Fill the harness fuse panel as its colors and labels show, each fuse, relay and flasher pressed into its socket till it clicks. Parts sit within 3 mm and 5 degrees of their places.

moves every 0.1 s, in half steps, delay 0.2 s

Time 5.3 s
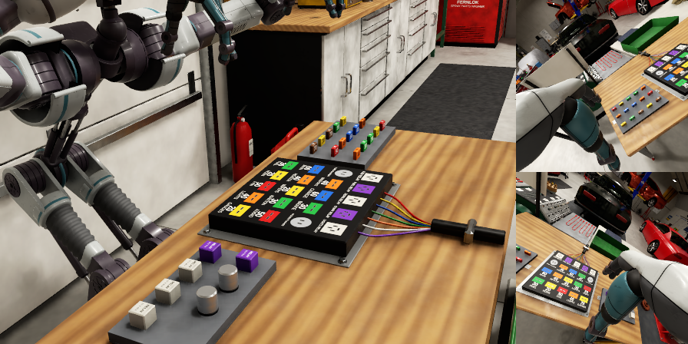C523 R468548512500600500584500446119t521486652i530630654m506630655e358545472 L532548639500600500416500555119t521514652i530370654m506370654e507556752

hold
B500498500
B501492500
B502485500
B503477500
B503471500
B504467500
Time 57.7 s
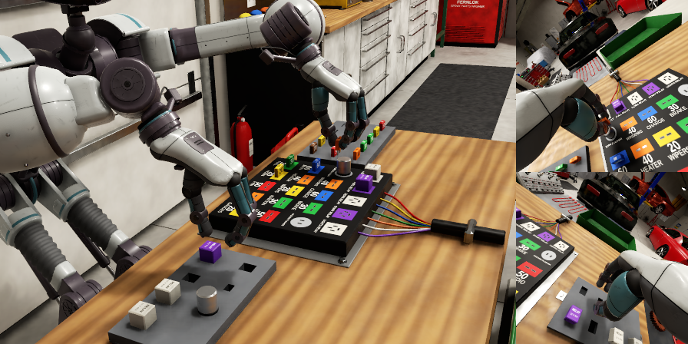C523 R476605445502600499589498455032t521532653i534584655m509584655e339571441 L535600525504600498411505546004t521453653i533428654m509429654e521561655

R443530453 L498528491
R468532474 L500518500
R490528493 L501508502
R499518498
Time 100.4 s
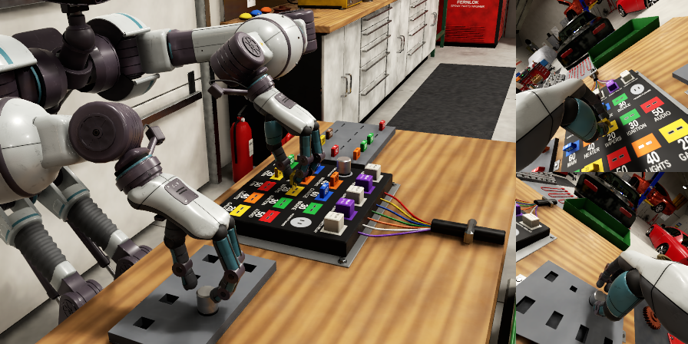C523 R474614423502600499589498455031t521533653i534584655m509584655e336575441 L511611511505600498410505543004t521454653i534430654m509430654e521563635

R500506500i500495500m500495500 L500510500
R500502500t500504500i500495500m500495500
R500504500t500499500m500499500
Rt500505499i500497499m500497499 L500506500
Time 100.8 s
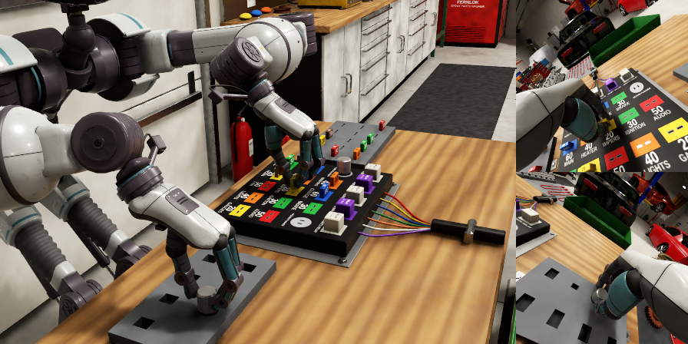C523 R474617423502600499589498455024t521535653i534580655m509580655e336576441 L511613511505600497410505543004t521454653i534430654m509430654e521564635

Rt501512497i499495498m499495498
Rt502518495i499494498m499493497
Rt502516496
Rt501516496i499492498m500492497
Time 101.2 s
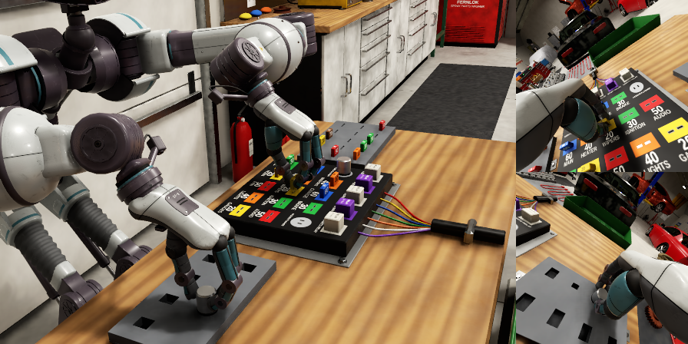C523 R474617423502600499589498455022t521536653i534578654m509578654e336576441 L511613511505600497410505543004t521454653i534430654m509430654e521564635

Rt501515496 L500508500t502476491i497512496m499512495
L500516500t504464484i496518493m499517491
L500524500t505464483m499518491
L500530500t505463483i497518492e501506502
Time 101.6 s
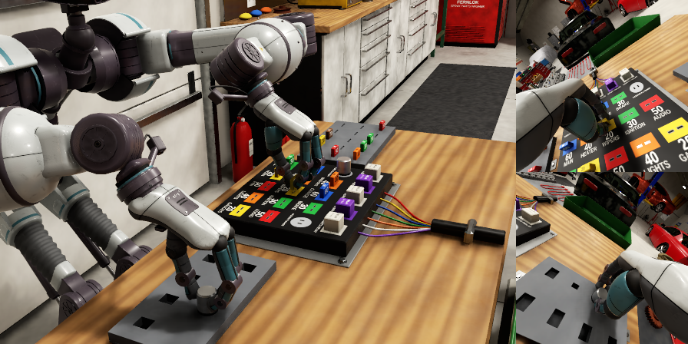C523 R474617423502600499589498455021t521537653i534578655m509578654e336576441 L511613511505600497410505543003t521454653i533430654m509430654e521564635

L500534500e500510497
L500534500e500512497
L500524500
L502510499
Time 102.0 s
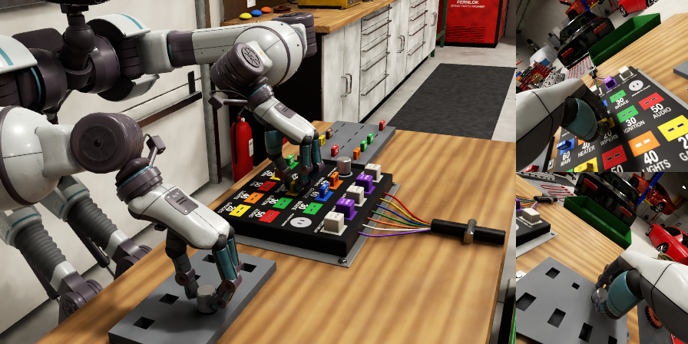C523 R474617423502600499589498455021t521537653i534578655m509578654e336576441 L511615511505600497410506543002t521453652i534431654m512430654e521565635

L502502499
hold
Lt505463482
hold
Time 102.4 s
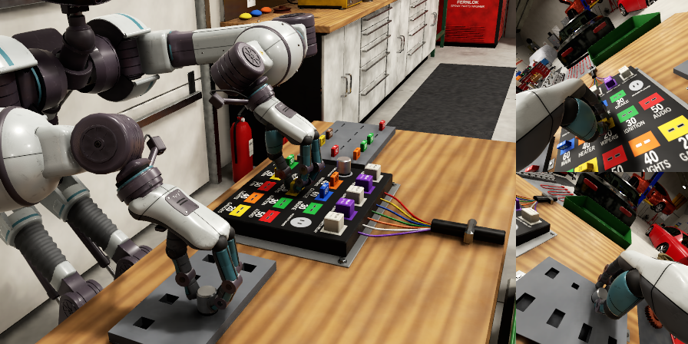C523 R474617423502600499589498455021t521537653i534578655m509578654e336576441 L512615511505600497410505543002t521453653i534431654m512430654e521565635

hold
R500484500 L499502498t502480493i498509497m497509496
R501464502 L499500498t500501500i500501500m500501500
R511438514 L499498498i500499500m500499500
R523430531 L500494500
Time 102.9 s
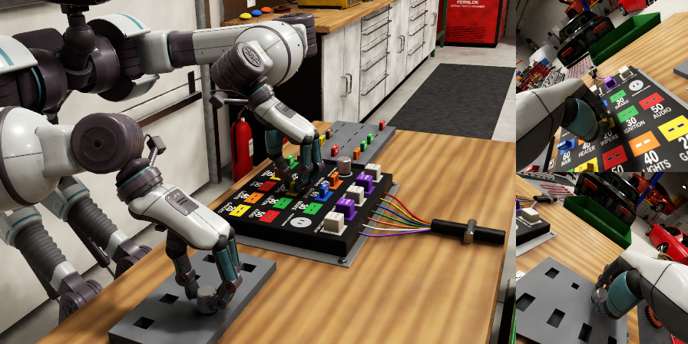C523 R474617423502600499589498455021t521537653i534578655m509578654e336576441 L512615511505600497410505543002t521453653i534431654m512430654e521565635

R540438557e542472499 L502478503t500500499i500499499m500499499
R552460576 L509464516
R559480590 L528460544t500503500i500496500m501496500
R563494592 L548472574m500496500e504488582
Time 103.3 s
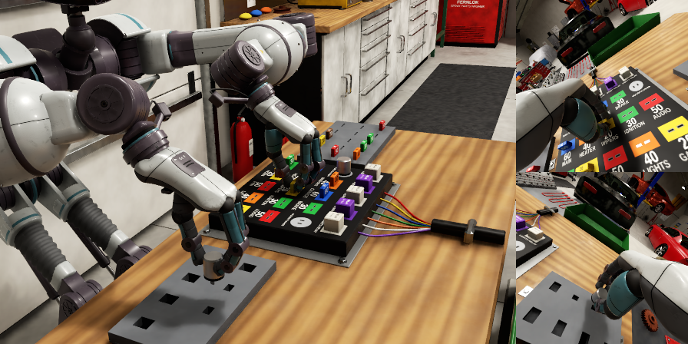C523 R478604429502600499589498455021t521537653i534578655m509578654e341572441 L512614511504600498410505543007t521456653i535429654m512428654e521564635

R565500594 L562486594t500504501i499497501m499497501e503494608
R563500592 L565494601i499499500m498499500e498504616
R562500594 L565498601500502500500m498500500e494512619
R561500592 L565500601m498500500e488512618
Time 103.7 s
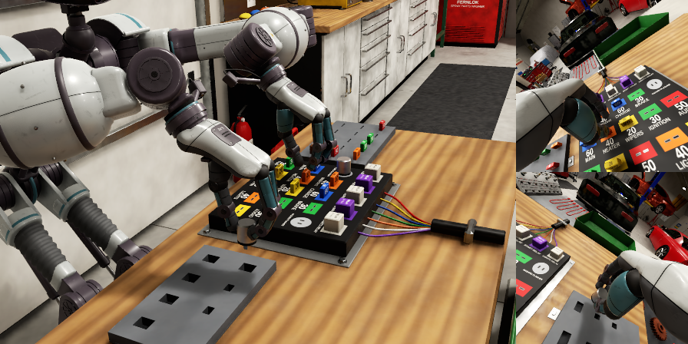C523 R491602447502600499589498455021t521537653i534578655m509578654e354570441 L520607524505600498410505543013t521458653i535425654m512424654e521561650

R561502592 L565500601i500499500e483514615
R560504588 L565500601e478512608
R554510580 L565500601e473510605
R542520563 L565502601501502502500e469512603
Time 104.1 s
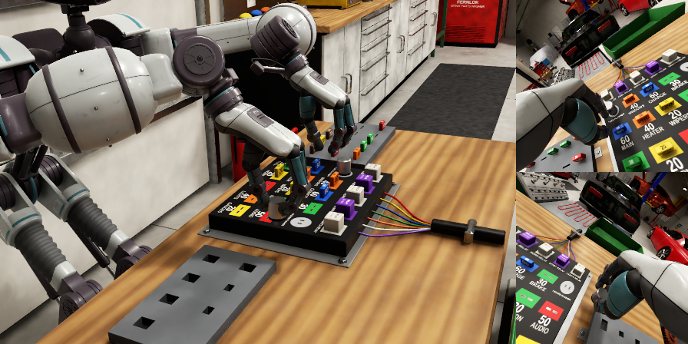C523 R503602466502600499589498455021t521537653i534578655m509578654e370569443 L533607544505600497410506544015t521460653i534425654m509424654e519564673

R526522538 L565500601e465512598
R511522519 L565500601e463516592
R504516505 L564500600e461514589
R500510500 L564498600e459510583
